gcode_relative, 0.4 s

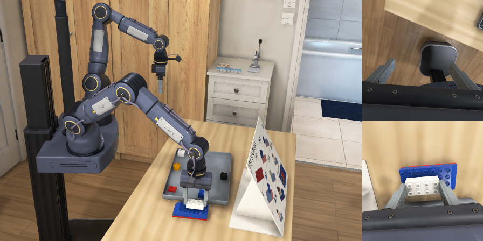R 518 -468 877, 0 0 -100, -99 17 0, 62. L 375 234 1069, 0 0 -100, 0 -100 0, 110. Camera 413 -1752 1798, 3 91 -42, 100 -2 2

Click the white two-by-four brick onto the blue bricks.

T1 G91 G1 X0.4 Y0.1 Z-5.9 A0.0 B0.0 C0.0 S52.9
